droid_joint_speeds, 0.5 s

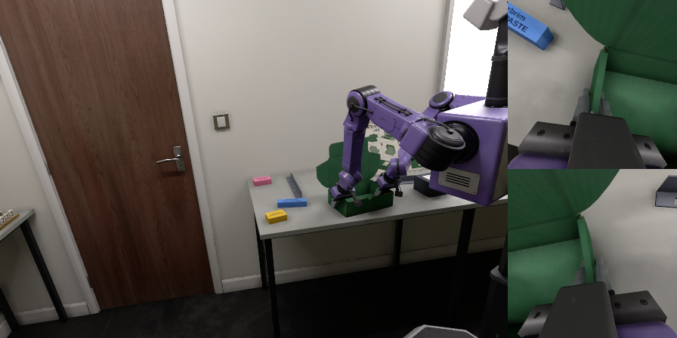R joints 96 13 47 106 -110 -75 149, 478 -68 27, 52 -13 -84, -26 -97 0, 14. L joints 117 -3 9 105 -1 22 -19, 538 154 25, 51 -12 -85, -24 -97 0, 14. Torso joints 819. Base. Camera -370 1048 695, 83 -44 -35, -50 -86 -10

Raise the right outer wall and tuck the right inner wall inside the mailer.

[-0.07, 0.01, 0.01, -0.04, -0.04, -0.01, -0.01, 0.87, -0.02, 0.00, 0.00, -0.02, 0.00, 0.00, -0.01, 0.87, 0.006, 0.000, 0.000, 0.000]
